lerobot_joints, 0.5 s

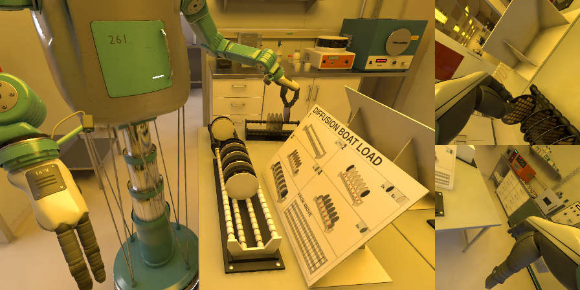R joints 85 56 -113 106 36 -48 79, 487 -274 213, 0 0 -100, 100 0 0, 96, tips 15 -12 123, 21 106 124, 4 106 125. L joints -42 41 32 113 13 -60 49, 237 601 166, -5 17 -98, -69 -72 -9, 0, tips 16 -41 124, 21 -52 125, 4 -51 125. Torso joints 519. Base. Camera 787 -267 517, -66 56 -50, 64 77 1
{"right_j1.pos": 84.6, "right_j2.pos": 55.6, "right_j3.pos": -113.4, "right_j4.pos": 106.4, "right_j5.pos": 36.2, "right_j6.pos": -48.2, "right_j7.pos": 78.5, "right_grip.pos": 100, "right_thumb_x.pos": 15.0, "right_thumb_y.pos": -12.0, "right_thumb_z.pos": 123.1, "right_index_x.pos": 21.2, "right_index_y.pos": 105.6, "right_index_z.pos": 124.3, "right_middle_x.pos": 4.0, "right_middle_y.pos": 106.3, "right_middle_z.pos": 125.3, "left_j1.pos": -42.5, "left_j2.pos": 40.6, "left_j3.pos": 32.1, "left_j4.pos": 113.3, "left_j5.pos": 12.9, "left_j6.pos": -60.2, "left_j7.pos": 49.0, "left_grip.pos": 0, "left_thumb_x.pos": 15.8, "left_thumb_y.pos": -40.6, "left_thumb_z.pos": 123.6, "left_index_x.pos": 21.2, "left_index_y.pos": -52.2, "left_index_z.pos": 124.6, "left_middle_x.pos": 3.7, "left_middle_y.pos": -51.2, "left_middle_z.pos": 125.0, "t1.pos": 518.9, "forward.pos": 0.0, "left.pos": 0.0, "turn_left.pos": 0.0}

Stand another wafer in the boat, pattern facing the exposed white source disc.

{"right_j1.pos": 84.5, "right_j2.pos": 55.5, "right_j3.pos": -113.4, "right_j4.pos": 106.3, "right_j5.pos": 36.1, "right_j6.pos": -48.2, "right_j7.pos": 78.5, "right_grip.pos": 100, "right_thumb_x.pos": 15.0, "right_thumb_y.pos": -12.0, "right_thumb_z.pos": 123.1, "right_index_x.pos": 21.2, "right_index_y.pos": 105.6, "right_index_z.pos": 124.3, "right_middle_x.pos": 4.0, "right_middle_y.pos": 106.3, "right_middle_z.pos": 125.3, "left_j1.pos": -49.7, "left_j2.pos": 42.3, "left_j3.pos": 42.9, "left_j4.pos": 126.5, "left_j5.pos": 30.3, "left_j6.pos": -60.1, "left_j7.pos": 36.5, "left_grip.pos": 0, "left_thumb_x.pos": 16.5, "left_thumb_y.pos": -49.0, "left_thumb_z.pos": 120.5, "left_index_x.pos": 20.7, "left_index_y.pos": -47.4, "left_index_z.pos": 122.7, "left_middle_x.pos": 4.0, "left_middle_y.pos": -48.3, "left_middle_z.pos": 123.8, "t1.pos": 519.3, "forward.pos": -0.1, "left.pos": 0.1, "turn_left.pos": 0.0}
